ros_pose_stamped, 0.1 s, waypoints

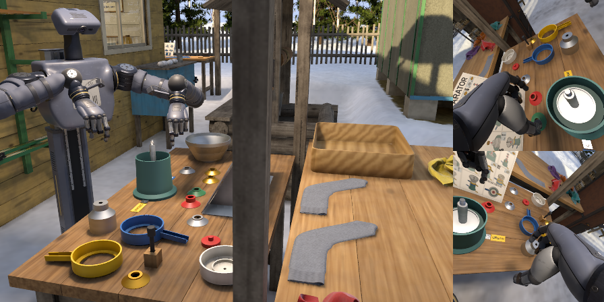R 451 -133 255, 0 2 -100, 100 7 0, 50, tips 15 0 124, 15 87 121, 6 44 74, -10 40 66, -21 39 60. L 552 109 216, -3 -5 -100, -78 63 -1, 46, tips 15 -5 122, 15 -90 125, 6 -43 74, -10 -40 66, -21 -39 60. Base. Camera 1705 -782 614, -67 68 -29, 72 70 -1
right_pose: {position: {x: 0.4511, y: -0.1333, z: 0.2553}, orientation: {x: -0.681, y: -0.732, z: -0.006, w: 0.009}}
right_gripper: {position: 0.0504}
right_thumb: {thumb_x: 0.0153, thumb_y: 0.0000, thumb_z: 0.1245}
right_index: {index_x: 0.0151, index_y: 0.0870, index_z: 0.1214}
right_middle: {middle_x: 0.0062, middle_y: 0.0438, middle_z: 0.0743}
right_ring: {ring_x: -0.0102, ring_y: 0.0402, ring_z: 0.0664}
right_little: {little_x: -0.0211, little_y: 0.0391, little_z: 0.0596}
left_pose: {position: {x: 0.5520, y: 0.1085, z: 0.2161}, orientation: {x: 0.433, y: -0.901, z: 0.017, w: 0.025}}
left_gripper: {position: 0.0465}
left_thumb: {thumb_x: 0.0155, thumb_y: -0.0052, thumb_z: 0.1223}
left_index: {index_x: 0.0154, index_y: -0.0900, index_z: 0.1251}
left_middle: {middle_x: 0.0059, middle_y: -0.0433, middle_z: 0.0744}
left_ring: {ring_x: -0.0096, ring_y: -0.0399, ring_z: 0.0659}
left_little: {little_x: -0.0210, little_y: -0.0395, little_z: 0.0596}
base: {forward: 0.0000, left: 0.0000, turn_left: 0.000}

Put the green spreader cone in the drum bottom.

right_pose: {position: {x: 0.4169, y: -0.0410, z: 0.2253}, orientation: {x: -0.614, y: -0.788, z: -0.026, w: 0.036}}
right_gripper: {position: 0.0292}
right_thumb: {thumb_x: 0.0161, thumb_y: 0.0170, thumb_z: 0.1083}
right_index: {index_x: 0.0161, index_y: 0.0770, index_z: 0.1084}
right_middle: {middle_x: 0.0063, middle_y: 0.0437, middle_z: 0.0748}
right_ring: {ring_x: -0.0100, ring_y: 0.0401, ring_z: 0.0669}
right_little: {little_x: -0.0207, little_y: 0.0391, little_z: 0.0593}
left_pose: {position: {x: 0.5807, y: 0.1365, z: 0.1261}, orientation: {x: 0.416, y: -0.907, z: 0.031, w: 0.058}}
left_gripper: {position: 0.0325}
left_thumb: {thumb_x: 0.0156, thumb_y: -0.0161, thumb_z: 0.1109}
left_index: {index_x: 0.0155, index_y: -0.0793, index_z: 0.1145}
left_middle: {middle_x: 0.0059, middle_y: -0.0433, middle_z: 0.0743}
left_ring: {ring_x: -0.0097, ring_y: -0.0408, ring_z: 0.0657}
left_little: {little_x: -0.0209, little_y: -0.0395, little_z: 0.0586}
base: {forward: 0.0002, left: 0.0000, turn_left: 0.000}
